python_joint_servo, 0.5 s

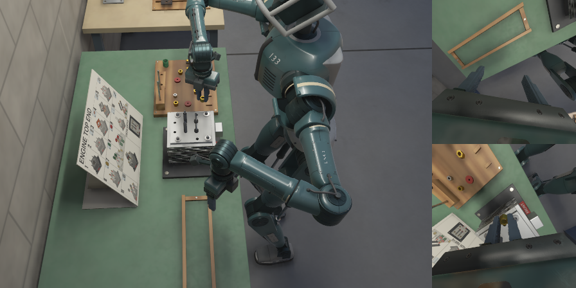R joints 92 25 -93 119 90 -87 -152, 340 -41 180, 0 0 -100, -91 41 0, 16. L joints 121 97 -114 128 -88 98 -9, 300 396 212, 0 -1 -100, -66 -75 1, 82. Torso joints 439. Base. Camera 367 1119 1382, -4 -62 -79, -100 6 1
right.servo_j([1.603, 0.433, -1.621, 2.071, 1.578, -1.527, -2.654])
right.gripper.move(0.016)
left.servo_j([2.118, 1.690, -1.984, 2.239, -1.532, 1.707, -0.153])
left.gripper.move(0.082)
torso.move(0.439)
base.move(0.000, 0.000, 0.000)

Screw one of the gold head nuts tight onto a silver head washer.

right.servo_j([1.598, 0.309, -1.608, 2.020, 1.579, -1.531, -2.735])
right.gripper.move(0.009)
